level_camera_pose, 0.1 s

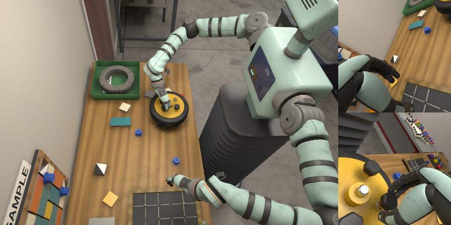R 52 890 643, 0 100 1, 48 0 -87, 33, tips 12 17 104, 20 61 106, 5 62 106. L 109 795 219, 0 100 0, 86 -1 -51, 47, tips 13 -9 105, 20 -69 106, 6 -69 105. Base. Camera 1898, 7 83 56, 100 -9 0
R513723411500600501548500413033t500500500i500500500m500500500 L527699305500600500586499449047t500500500i500500500m500500500 B500500500

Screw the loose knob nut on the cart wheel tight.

R513722410500600500583500445033t500499500 Lm500501500
